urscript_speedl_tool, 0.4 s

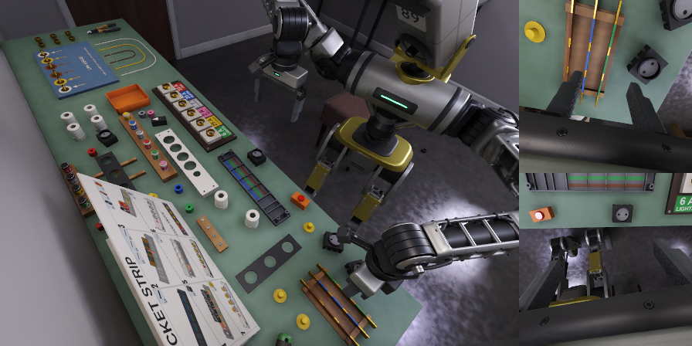R 84 437 569, 0 100 0, -78 0 62, 110. L 272 587 162, 0 100 0, 78 0 63, 55. Base. Camera 696, 7 79 61, 100 -9 0

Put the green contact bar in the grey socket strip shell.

speedl(in_tool([0.000, 0.000, 0.000, 0.00, 0.00, 0.00]), a=5) # right
rq_move(0) # right
speedl(in_tool([0.001, -0.001, 0.123, -0.01, 0.00, 0.00]), a=5) # left
rq_move(221) # left
set_base([0.000, 0.000, 0.000])
